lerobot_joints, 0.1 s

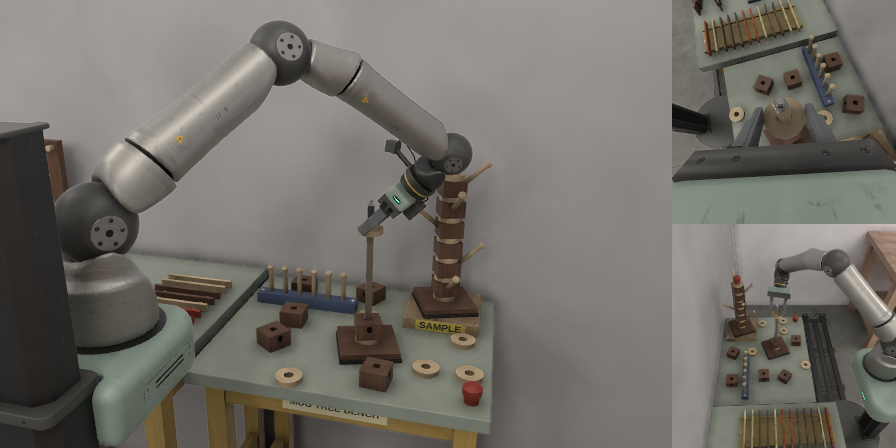R joints 35 49 -21 80 46 91 33, 482 -307 1005, 14 68 -72, 98 -21 0, 52. Torso joints 573. Base. Camera -635 -524 1391, 92 24 -32, 25 -97 1
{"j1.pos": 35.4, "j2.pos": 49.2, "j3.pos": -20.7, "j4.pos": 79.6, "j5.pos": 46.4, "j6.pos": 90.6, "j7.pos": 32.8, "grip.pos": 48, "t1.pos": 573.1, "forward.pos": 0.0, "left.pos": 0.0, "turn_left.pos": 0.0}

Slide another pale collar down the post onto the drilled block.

{"j1.pos": 36.0, "j2.pos": 53.4, "j3.pos": -19.6, "j4.pos": 80.5, "j5.pos": 47.5, "j6.pos": 86.2, "j7.pos": 29.4, "grip.pos": 38, "t1.pos": 573.1, "forward.pos": 0.0, "left.pos": -0.2, "turn_left.pos": 0.0}
